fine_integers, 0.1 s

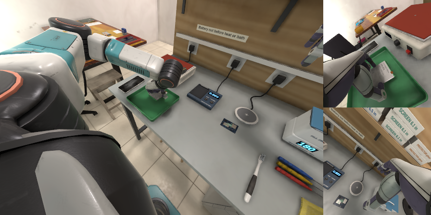R 557 -18 327, 0 0 -100, 100 0 0, 93, tips 15 -10 122, 21 103 119, 4 105 123, -13 105 119, -28 101 98. L 404 354 42, 14 -1 -99, 0 -100 1, 27, tips 15 -14 109, 16 -81 109, 7 -32 69, -8 -29 65, -17 -31 57. Camera 115 53 443, 45 44 -78, 70 -72 0
55703,-1815,32673,-22209,-22218,12,9310,1482,-972,12204,2128,10338,11906,393,10507,12291,-1256,10536,11947,-2838,10149,9843,40358,35420,4171,31261,-2,2244,2725,1549,-1437,10865,1594,-8080,10927,657,-3243,6950,-810,-2869,6465,-1672,-3053,5665

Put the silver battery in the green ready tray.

55700,-1838,32672,-22207,-22217,12,9310,1481,-970,12205,2128,10337,11907,393,10506,12291,-1256,10535,11947,-2838,10148,9843,40328,35363,3524,31264,-8,2241,1183,1615,-2629,10617,1742,-6830,10636,656,-3251,6950,-863,-2915,6269,-1544,-3076,5836
